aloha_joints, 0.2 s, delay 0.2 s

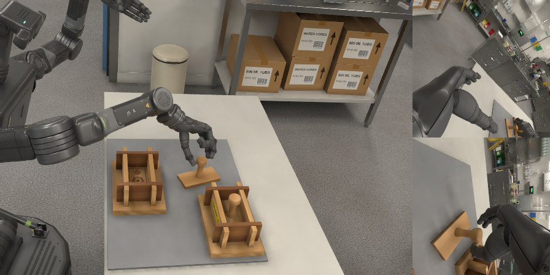R joints 134 21 -111 79 78 -55 9, 701 -91 968, 40 -41 -82, 71 71 0, 48, tips 15 16 124, 23 78 126, 7 78 126, -10 40 66, -21 39 60. L joints 43 75 43 113 93 -91 105, 410 414 1175, 61 -77 -19, -72 -63 28, 96, tips 15 12 123, 21 -106 124, 4 -106 125, -13 -107 122, -28 -104 102. Torso joints 133. Base. Camera 653 -1154 1808, 4 81 -58, 99 5 14
[0.748, 1.311, 0.742, 1.977, 1.620, -1.581, 1.840, 1.00, 0.015, 0.012, 0.123, 0.021, -0.106, 0.124, 0.004, -0.106, 0.125, -0.013, -0.107, 0.122, -0.028, -0.104, 0.102, 2.332, 0.367, -1.933, 1.377, 1.368, -0.961, 0.161, 0.50, 0.015, 0.016, 0.124, 0.023, 0.078, 0.126, 0.007, 0.078, 0.126, -0.010, 0.040, 0.066, -0.021, 0.039, 0.060, 0.133, 0.000, 0.000, 0.000]

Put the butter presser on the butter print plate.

[0.748, 1.311, 0.743, 1.977, 1.620, -1.581, 1.840, 1.00, 0.015, 0.012, 0.123, 0.021, -0.106, 0.124, 0.004, -0.106, 0.125, -0.013, -0.107, 0.122, -0.028, -0.104, 0.102, 2.327, 0.368, -1.934, 1.381, 1.359, -0.958, 0.168, 0.41, 0.015, 0.021, 0.124, 0.023, 0.071, 0.125, 0.007, 0.071, 0.125, -0.010, 0.040, 0.066, -0.021, 0.039, 0.059, 0.133, 0.000, 0.000, 0.000]
